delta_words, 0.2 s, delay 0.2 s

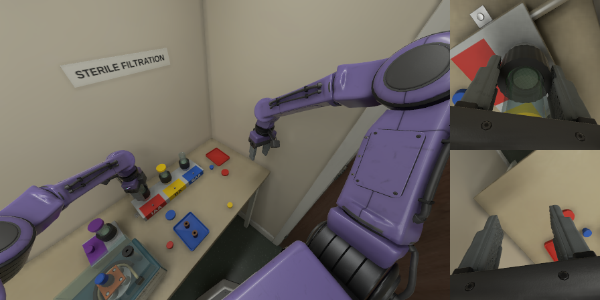R 147 464 464, 0 100 0, -90 0 -43, 56. L -382 616 370, 0 100 0, -16 0 99, 55. Base. Camera 696, 0 69 73, 100 0 0

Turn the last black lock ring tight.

R right 0 L right 1 ccw 62 open 12 B500500500
